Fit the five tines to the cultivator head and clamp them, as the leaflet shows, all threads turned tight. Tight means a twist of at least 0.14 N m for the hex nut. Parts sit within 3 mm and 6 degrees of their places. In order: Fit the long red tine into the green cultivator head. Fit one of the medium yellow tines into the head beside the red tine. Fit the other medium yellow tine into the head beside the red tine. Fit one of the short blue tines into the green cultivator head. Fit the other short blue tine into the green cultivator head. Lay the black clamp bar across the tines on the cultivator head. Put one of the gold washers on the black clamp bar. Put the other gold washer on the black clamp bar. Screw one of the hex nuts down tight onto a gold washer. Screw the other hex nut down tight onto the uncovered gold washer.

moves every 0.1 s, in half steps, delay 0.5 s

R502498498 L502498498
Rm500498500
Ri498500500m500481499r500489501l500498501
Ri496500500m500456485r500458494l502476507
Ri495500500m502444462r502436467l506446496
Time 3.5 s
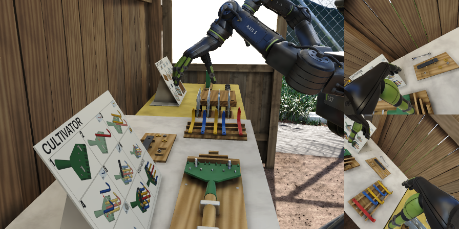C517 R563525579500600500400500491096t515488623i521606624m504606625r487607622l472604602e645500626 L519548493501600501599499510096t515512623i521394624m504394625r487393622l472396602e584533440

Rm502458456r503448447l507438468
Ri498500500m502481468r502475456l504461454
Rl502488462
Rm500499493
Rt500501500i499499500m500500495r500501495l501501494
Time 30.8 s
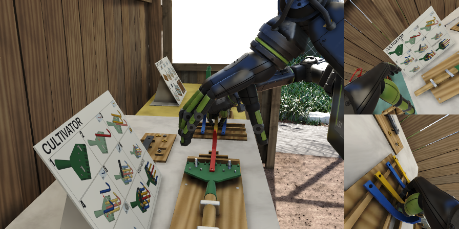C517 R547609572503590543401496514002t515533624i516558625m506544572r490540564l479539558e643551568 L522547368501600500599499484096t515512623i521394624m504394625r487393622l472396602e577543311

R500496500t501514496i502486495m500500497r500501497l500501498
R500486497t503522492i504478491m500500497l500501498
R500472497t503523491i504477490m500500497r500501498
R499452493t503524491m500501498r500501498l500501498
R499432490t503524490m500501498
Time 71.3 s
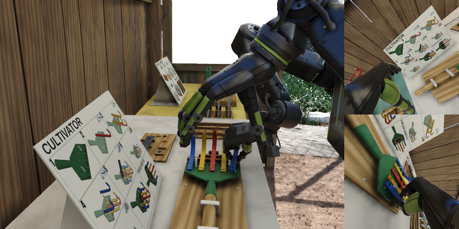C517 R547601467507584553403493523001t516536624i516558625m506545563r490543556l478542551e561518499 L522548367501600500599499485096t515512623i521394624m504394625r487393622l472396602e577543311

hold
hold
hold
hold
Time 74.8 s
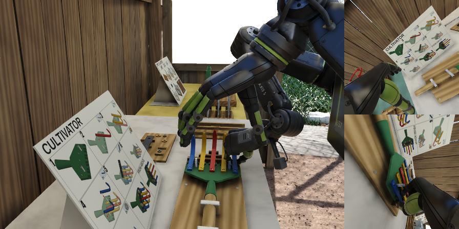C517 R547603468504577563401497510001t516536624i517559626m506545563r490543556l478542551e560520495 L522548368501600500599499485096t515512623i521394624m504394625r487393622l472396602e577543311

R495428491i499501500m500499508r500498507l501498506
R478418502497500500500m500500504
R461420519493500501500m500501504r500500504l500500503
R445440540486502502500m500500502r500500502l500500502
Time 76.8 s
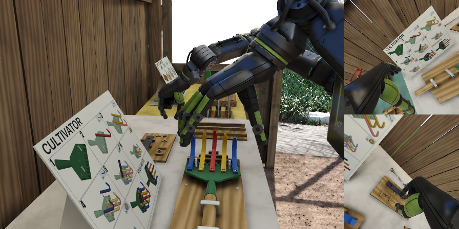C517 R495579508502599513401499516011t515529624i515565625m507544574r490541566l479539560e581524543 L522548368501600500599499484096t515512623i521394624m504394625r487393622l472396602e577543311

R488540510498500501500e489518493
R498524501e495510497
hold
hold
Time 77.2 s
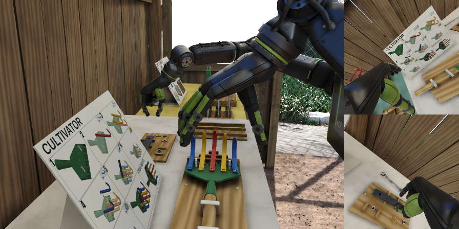C517 R480583522500600501402500517011t515529624i515565625m507544574r490541566l479539560e576533542 L522548368501600500599499484096t515512623i521394624m504394625r487393622l472396602e577543311

hold
hold
hold
hold
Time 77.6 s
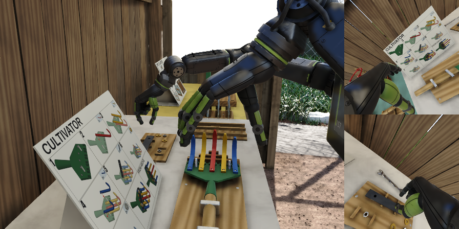C517 R477590524500600500401500517011t515529624i515565625m507544574r490541566l479539560e575535541 L522548368501600500599499484096t515512623i521394624m504394625r487393622l472396602e577543311

hold
R502498499
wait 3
R503510497t500490500i500510500
R503522495500498500500
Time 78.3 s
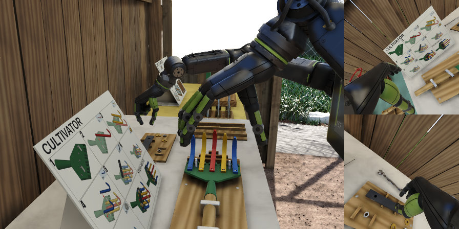C517 R477590524500600500401500517011t515529624i515565625m507544574r490541566l479539560e575535541 L522548368501600500599499484096t515512623i521394624m504394625r487393622l472396602e577543311

R504534492500496500500t500492500
R502540493500494500500
R502544496
R503546497501498502500
R503540497
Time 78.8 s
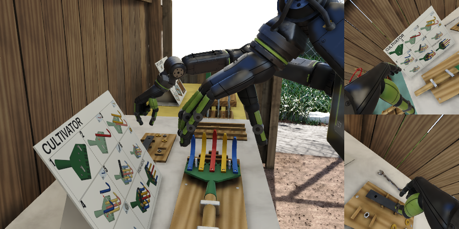C517 R477592523500600500401500517017t515524624i515569626m507544575r490541566l479539560e575536541 L522548368501600500599499484096t515512623i521394624m504394625r487393622l472396602e577543311

R503532500
R503524500
R503518500
hold
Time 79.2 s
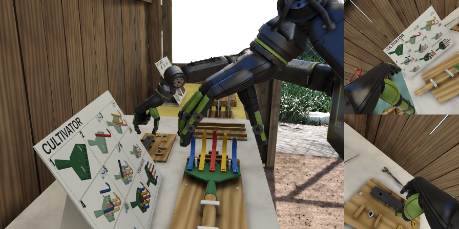C517 R477600522500600500401500514025t515519624i515575626m507544575r490541566l479539560e574540541 L522548368501600500599499484096t515512623i521394624m504394625r487393622l472396602e577543311

R501500502
hold
hold
Rt500505500i500495500
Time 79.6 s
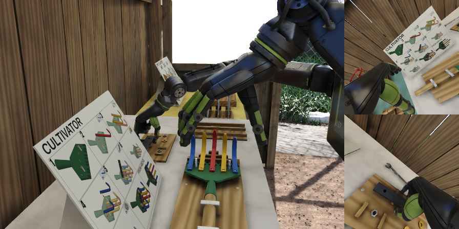C517 R477608522500600501401500513025t515519624i515575626m507544575r490541566l479539560e573544541 L522548368501600500599499484096t515512623i521394624m504394625r487393622l472396602e577543311

hold
Rt500505500i500494500
Rt500504500i500494500
Rt500503500i500494500
Rt500503500i500494500
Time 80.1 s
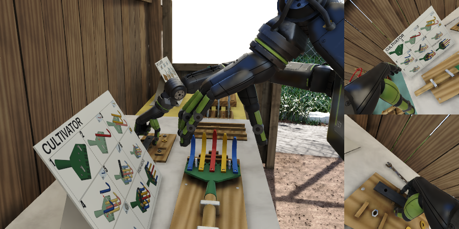C517 R477609522500600501401500513024t515520624i515574626m507544575r490541566l479539560e573544541 L522548368501600500599499485096t515512623i521394624m504394625r487393622l472396602e577543311

Rt500503500i500499499
Ri501494498
Rt501512497i502487496m500500497r500500498l500500498
Rt502520494i504479493r500500497
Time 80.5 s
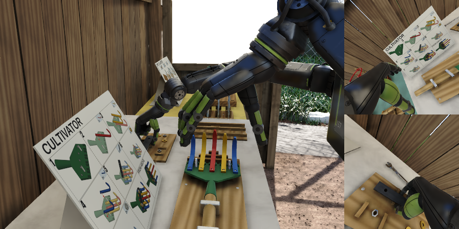C517 R477609522500600501401500513015t515525624i515567626m507544575r490541566l479539560e573544541 L522548368501600500599499485096t515512623i521394624m504394625r487393622l472396602e577543311

Rt502522493i504478493m500500497l501500497
Rt502522493i503478492m500500497r500500497
Rm500500497r500500497l501501497
Rm500500497
Rm500500497r500500497l500500498
R503496500m500500497l500500498
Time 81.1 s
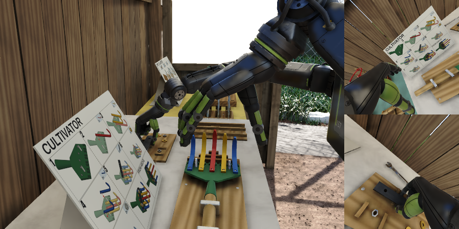C517 R477609522500600501401500513012t515527624i516564625m507544572r490541564l479539558e573544541 L522548368501600500599499484096t515512623i521394624m504394625r487393622l472396602e577543311

R503482500m500500497r500501497l500500498
R501466502497500500500e503484500
R503444500490500501500m500500497r500501498l500501498e507476505
R504426499484496503500e513480513
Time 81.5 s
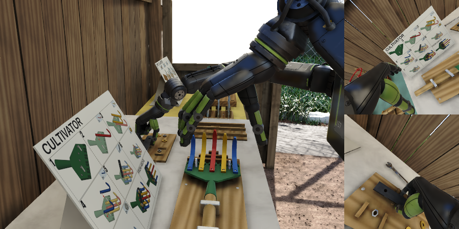C517 R477609522500600501401500513012t515527624i515564625m507544569r490540561l479540555e573544541 L522548368501600500599499484096t515512623i521394624m504394625r487393622l472396602e577543311

R509422492486484502500m500501498r499501498e516480513
R514426483493472501500
R519436473497466500500r499501499l500501499
R523448465500464500500
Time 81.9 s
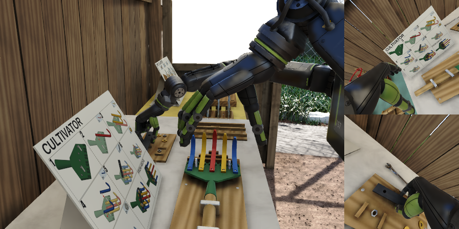C517 R477605522500600499401500513012t515527624i515564625m507544565r490541558l479540553e574541541 L522548368501600500599499485096t515512623i521394624m504394625r487393622l472396602e577543311

R526462460500462500500
R531472456498462501500
R533484455500462500500
R533490455500462500500
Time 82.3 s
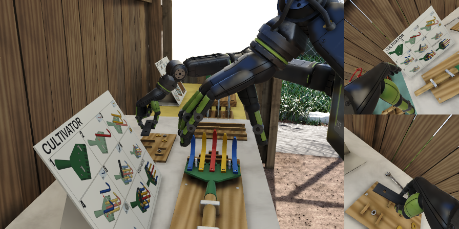C517 R479589519500600491400500499013t515527624i515564625m507545563r490542556l479541551e577537544 L522548368501600500599499484096t515512623i521394624m504394625r487393622l472396602e577543311

R531494456500464500500
R531496456500464500500
R531496456499462498500e492506494
R530498454497462500500e491504492
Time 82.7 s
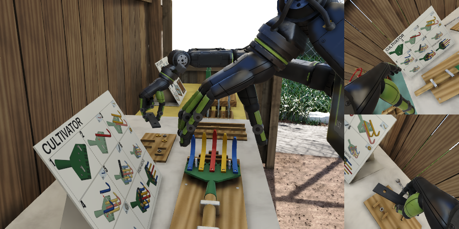C517 R485582510502600491404500472013t515527624i515564625m507545563r490542556l478542551e579537545 L522548368501600500599499485096t515512623i521394624m504394625r487393622l472396602e577543311

R530498454498464501500
R533498455500462500500
R533496455500462500500
R534496453500464500500
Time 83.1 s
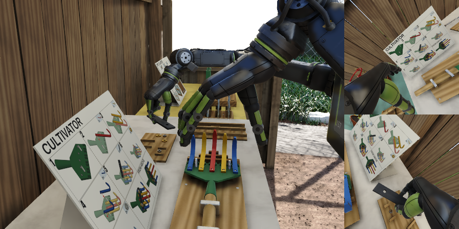C517 R490582501504600493414500449013t515527624i515564625m507545563r490542556l478542551e579539545 L522548368501600500599499485096t515512623i521394624m504394625r487393622l472396602e577543311

R534496451500464500500
R534496451500462500500
R537498448500462500500
R541498443499462498500e481500477
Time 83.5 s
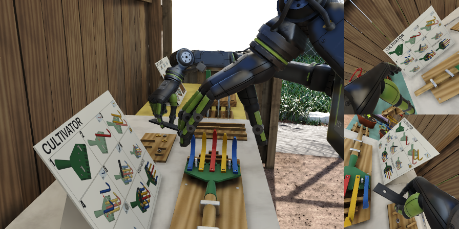C517 R498582490507600494435500424013t515527624i515564625m507545563r490542556l478542551e576541543 L522548368501600500599499485096t515512623i521394624m504394625r487393622l472396602e577543311

R544498437500464500500e478498474
R547502432500468500500e484500477
R544522440499480498500
R537540457
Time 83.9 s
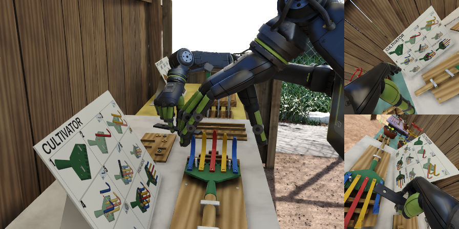C517 R504582481508600496455500411013t515527624i515564625m507545563r490542556l478542551e574542541 L522548368501600500599499485096t515512623i521394624m504394625r487393622l472396602e577543311

R525544480
R512536498
R504522505
hold
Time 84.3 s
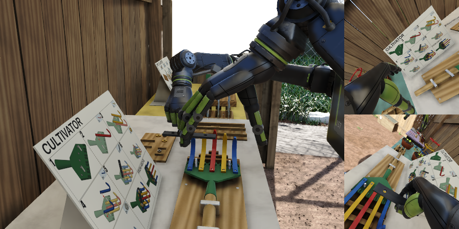C517 R513582467509600499480500402013t515527624i515564625m507545563r490542556l478542551e570542536 L522548368501600500599499485096t515512623i521394624m504394625r487393622l472396602e577544311

hold
hold
hold
hold
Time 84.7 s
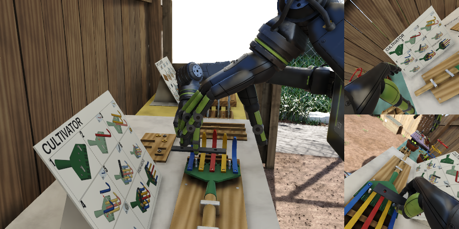C517 R518592461509600499484500401013t515527624i515564625m507545563r490542556l478542551e570547536 L522548368501600500599499485096t515512623i521394624m504394625r487393622l472396602e577544311

R503496503
R501496504
hold
hold
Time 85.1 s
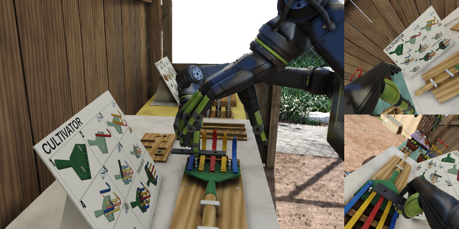C517 R518593461509600499484500401013t515527624i515564625m507545563r490542556l478542551e570547536 L522548368501600500599499485096t515512623i521394624m504394625r487393622l472396602e577544311

hold
R518498500501500502500
R534500500
R543502501
R545504501501500502500t503523493i504479493r500501500e518494522
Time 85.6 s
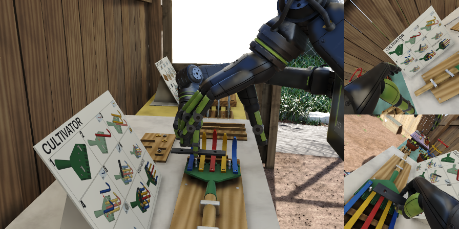C517 R518592461509600498483500401013t515527624i515564625m507545563r490542556l478542551e570547536 L522548368501600500599499484096t515512623i521394624m504394625r487393622l472396602e577544311

R537508501e513496515
R523512499e508504509
R512512498e501508502
R503508500e500506500
